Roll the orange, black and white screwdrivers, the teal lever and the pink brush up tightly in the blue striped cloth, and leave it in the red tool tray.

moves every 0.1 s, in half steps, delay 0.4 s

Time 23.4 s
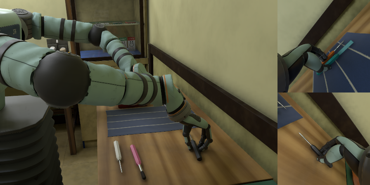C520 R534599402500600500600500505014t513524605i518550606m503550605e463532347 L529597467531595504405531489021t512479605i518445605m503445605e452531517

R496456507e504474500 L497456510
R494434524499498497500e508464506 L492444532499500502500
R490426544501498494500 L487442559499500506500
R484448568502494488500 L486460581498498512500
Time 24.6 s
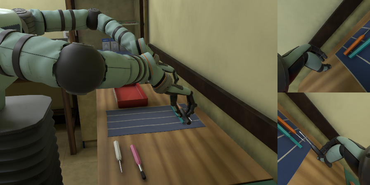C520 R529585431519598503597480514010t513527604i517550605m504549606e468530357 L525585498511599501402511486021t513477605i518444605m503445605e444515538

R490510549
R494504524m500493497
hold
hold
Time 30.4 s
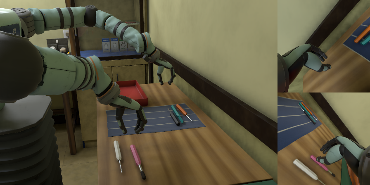C520 R487586404501600501598499519020t513523605i518556606m504556606e451522329 L523584510500600500401500485021t513477605i518444605m503445605e440512543

hold
R481512497t500496500i500504500m500504500
R466528496500502500500
R466536496t500497500
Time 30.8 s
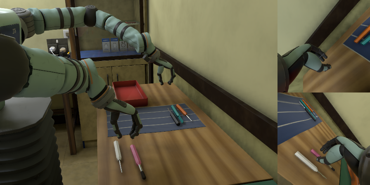C520 R485587401500600500598500519020t513523605i518556606m504556606e447521326 L523584510500600500401500485021t513477605i518444605m503445605e440512543

R472540497e499526502
R485540499e503524506
R496532500
R497516501
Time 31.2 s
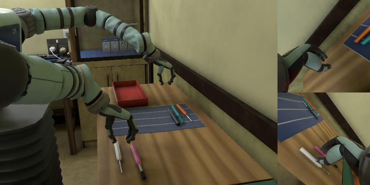C520 R480591400500600500598500518027t513520605i518559606m504559606e447523325 L523584510500600500401500485021t513477605i518444605m503445605e440512543

hold
hold
hold
Rt500504500i500496500m500497500
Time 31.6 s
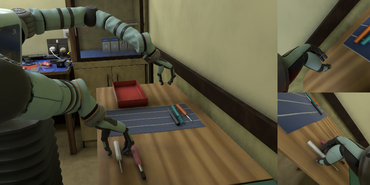C520 R478599400500600500598500518028t513519605i518559606m504559605e446529326 L523584510500600500401500485021t513477605i518444605m503445605e440512543

Rt500506500i500494500m500494500
hold
Rt500505500i500493500m500494500
Rt500505500i500492500m500494500
Rt500504500i500491499m500494500
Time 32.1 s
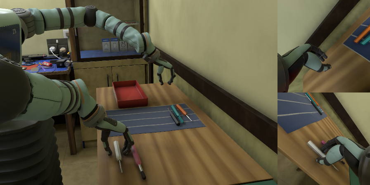C520 R478599400500600500598500518026t512520605i517559606m504558606e446529326 L523584510500600500401500485021t513477605i518444605m503445605e440512543

Rt500500499i500490499m500499500
Ri500490499m500500499
Rt500506498i500495498m500497498
Rt501513497i500493497m500495498
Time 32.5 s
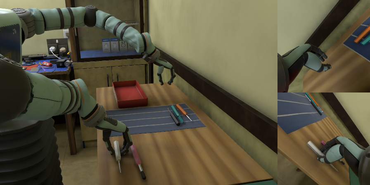C520 R478599400501600500598499518014t513526605i517555607m504552606e446529326 L523584510500600500401500485021t513477605i518444605m503445605e440512543

Rt502517495i500491495m500494498
Ri499490496
R497498501
R497480501t502515496
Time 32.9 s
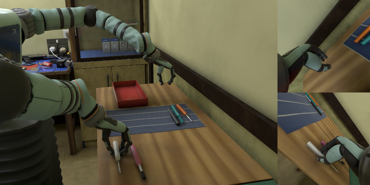C520 R478599400501600500598499518012t512526604i518550606m504550605e446529326 L523584510500600500401500485021t513477605i518444605m503445605e440512543

R500458504
R510436519501500498500
R520428538500500496500
R533450561501500494500
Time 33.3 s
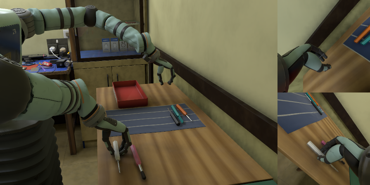C520 R478599400500600500598500518010t513527604i517550605m504550605e446529326 L523584510500600500401500485021t513477605i518444605m503445605e440512543

R543478577501500489500
R546492584503500486500e553528574
R546496584504500484500e548526576
R546496584504498484500
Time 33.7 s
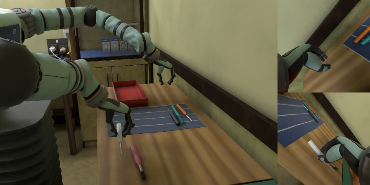C520 R481586406502600500598498518010t513527605i517550605m503549605e449523328 L523584510500600500401500485021t513477605i518444605m503445605e440512543

R545496585504498484500t500515494i500491497
R546498584504500484500
R546498584504500484500
R546500584504498484500e517518582
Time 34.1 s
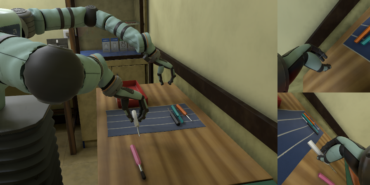C520 R493585424512599502598488518010t513527605i517550605m503549605e461528343 L523584510500600500401500485021t513477605i518444605m503445605e440512543

R546502584504498484500e515514583
R547506582502500488500e509514584
R545512576502500492500e503514583
R535512562e500510568
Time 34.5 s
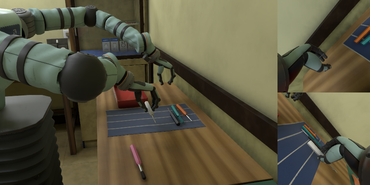C520 R504585443522597504596477518010t513527604i517549605m503549605e468535361 L523584510500600500401500485021t513477605i518444605m503445605e440512543

R523512542e499508549
R512506520
hold
hold
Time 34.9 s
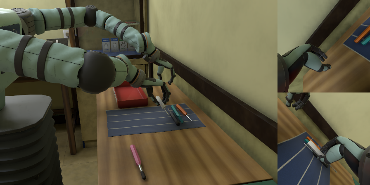C520 R515587461529595505594470518010t513527604i517549605m503549605e470537379 L523584511500600500401500485021t513477605i518444605m503445605e440512543

hold
hold
hold
R498516499
